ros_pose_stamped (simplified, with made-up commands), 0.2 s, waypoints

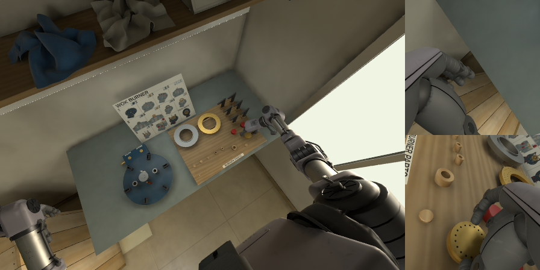R 356 -469 36, -4 3 -100, 48 88 1, 29, tips 15 16 111, 23 75 110, 5 45 62, -12 43 56, -28 40 50. L 410 524 292, -54 21 -81, -84 -13 52, 96, tips 15 12 123, 26 -105 124, 5 -106 125, -16 -106 122, -40 -102 103. Base. Camera 207 -29 943, 31 -19 -93, -53 -85 0
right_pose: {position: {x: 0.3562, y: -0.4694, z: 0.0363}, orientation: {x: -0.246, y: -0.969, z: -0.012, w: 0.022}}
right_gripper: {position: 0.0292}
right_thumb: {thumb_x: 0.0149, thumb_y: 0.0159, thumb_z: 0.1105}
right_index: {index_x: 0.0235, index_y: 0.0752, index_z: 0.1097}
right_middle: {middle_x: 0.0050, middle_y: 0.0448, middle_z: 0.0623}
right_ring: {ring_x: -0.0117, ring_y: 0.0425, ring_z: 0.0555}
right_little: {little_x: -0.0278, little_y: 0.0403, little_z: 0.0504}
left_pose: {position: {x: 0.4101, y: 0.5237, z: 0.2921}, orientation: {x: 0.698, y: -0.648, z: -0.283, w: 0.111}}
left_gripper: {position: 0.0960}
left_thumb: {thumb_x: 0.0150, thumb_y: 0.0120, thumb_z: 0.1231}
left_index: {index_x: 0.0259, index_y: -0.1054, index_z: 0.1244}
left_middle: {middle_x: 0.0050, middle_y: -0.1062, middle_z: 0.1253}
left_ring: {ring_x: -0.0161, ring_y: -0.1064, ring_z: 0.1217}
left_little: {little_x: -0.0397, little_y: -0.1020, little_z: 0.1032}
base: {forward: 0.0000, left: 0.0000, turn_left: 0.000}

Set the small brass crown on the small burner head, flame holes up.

right_pose: {position: {x: 0.3720, y: -0.4286, z: 0.0553}, orientation: {x: -0.247, y: -0.969, z: -0.013, w: 0.022}}
right_gripper: {position: 0.0139}
right_thumb: {thumb_x: 0.0189, thumb_y: 0.0411, thumb_z: 0.1034}
right_index: {index_x: 0.0215, index_y: 0.0514, index_z: 0.0978}
right_middle: {middle_x: 0.0050, middle_y: 0.0448, middle_z: 0.0622}
right_ring: {ring_x: -0.0116, ring_y: 0.0426, ring_z: 0.0554}
right_little: {little_x: -0.0274, little_y: 0.0395, little_z: 0.0511}
left_pose: {position: {x: 0.4103, y: 0.5240, z: 0.2923}, orientation: {x: 0.698, y: -0.648, z: -0.284, w: 0.110}}
base: {forward: 0.0000, left: 0.0001, turn_left: 0.000}
